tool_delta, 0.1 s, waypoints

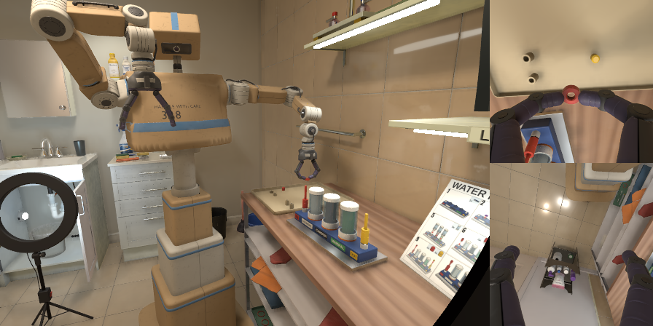R -292 51 805, 0 100 0, 86 0 51, 126, tips 0 -74 146, 0 74 147. L 288 357 1206, 0 100 -2, 96 1 27, 15, tips 0 16 130, 0 -16 130. Base. Camera 1286, 0 22 98, 100 2 0

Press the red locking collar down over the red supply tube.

R500500500500500500500i500500500 L454477481500502502486t500496498i500508496 B499500500
